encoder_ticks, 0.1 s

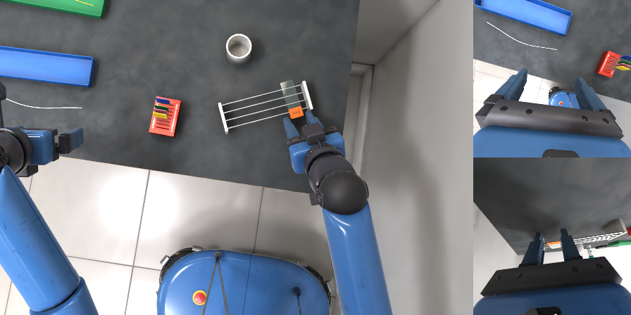R joints -19 5 85 5 -48 -8, 579 -25 880, 61 29 -74, -42 91 1, 35. L joints 31 6 111 7 -100 159, 472 416 981, 30 4 -95, 12 -99 0, 94. Torso joints 775. Camera 406 75 1749, 10 1 -100, 15 -99 0
1829,2103,3021,2109,1497,1962,35,2398,2120,3306,2131,905,3852,94,775

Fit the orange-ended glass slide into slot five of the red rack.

1829,2104,3020,2109,1496,1962,30,2398,2120,3306,2131,905,3852,94,775
